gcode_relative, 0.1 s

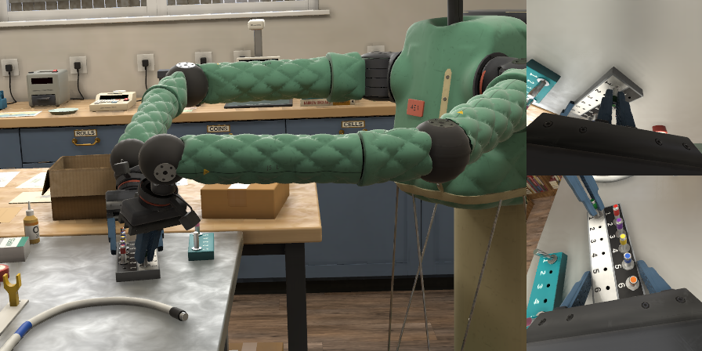R 998 0 20, 33 62 -71, 88 -47 0, 80. L 1050 127 41, 2 -42 -91, 100 3 1, 8. Camera 1785 1499 511, -58 -79 -21, -80 60 -4

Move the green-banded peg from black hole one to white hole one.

T1 G91 G1 X0.0 Y0.0 Z0.0 A0.0 B0.0 C0.0 S69.8
T2 G91 G1 X-0.8 Y0.1 Z-1.0 A-0.2 B0.1 C-0.1 S23.4
